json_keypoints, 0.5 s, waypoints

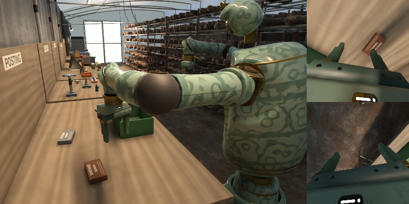R 439 -284 211, -1 -1 -100, 0 100 -1, 110. L 469 372 129, -1 0 -100, 27 96 -1, 75. Base. Camera 41 884 457, 46 -84 -30, -88 -48 0
{"right": {"points": [440.1, -282.7, 331.3, 438.5, -349.0, 212.0, 438.6, -219.0, 210.6]}, "left": {"points": [470.8, 372.1, 248.8, 481.8, 417.5, 128.4, 456.5, 325.6, 129.2]}, "base": [0.0, 0.0, 0.000]}

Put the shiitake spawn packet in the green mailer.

{"right": {"points": [439.9, -283.1, 330.7, 439.2, -349.3, 211.4, 439.3, -219.3, 210.1]}, "left": {"points": [509.4, 441.5, 208.4, 534.1, 481.7, 88.2, 482.1, 402.0, 88.5]}, "base": [0.0, 0.2, 0.000]}
